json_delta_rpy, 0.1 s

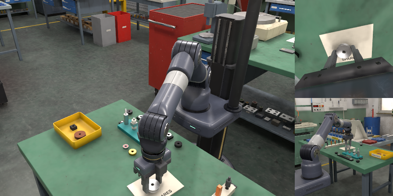R 622 273 846, 0 0 -100, -100 1 0, 45. Base. Camera 999 660 1475, -58 -64 -51, -74 67 1

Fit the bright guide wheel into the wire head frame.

{"arm": {"position": {"x": -5.2, "y": -6.4, "z": 17.6}, "grip": 0.32}}
